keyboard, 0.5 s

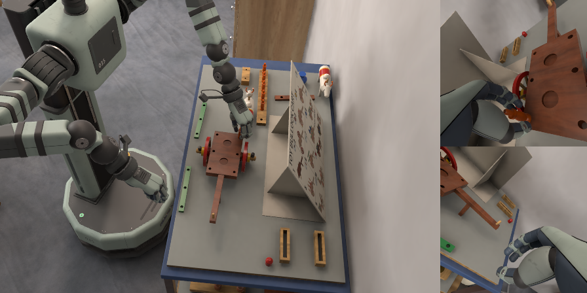R -157 986 615, 8 100 -3, 94 -8 -32, 18, tips 13 24 105, 19 55 106, 5 54 106, -9 33 55. L 80 1056 901, 3 100 -2, -59 4 81, 23, tips 13 -22 105, 20 -57 105, 5 -59 105, -8 -34 53. Base. Camera 1171, 1 78 62, 100 -2 0

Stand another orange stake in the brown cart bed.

L> r16 w1 thumb 0 1 -1 middle 0 1 0
